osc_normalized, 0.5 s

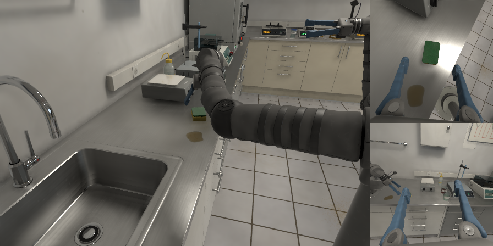R 395 -520 1298, 96 26 -7, 27 -93 24, 124. L 697 -110 1010, 35 -40 -85, -78 -63 -2, 124. Camera 186 745 1427, 51 -72 -47, -82 -58 0

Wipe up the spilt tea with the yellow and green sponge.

[0.000, 0.000, 0.000, 0.000, 0.000, 0.000, -1.00, 0.061, -0.083, -0.073, 0.022, 0.037, -0.012, -1.00]
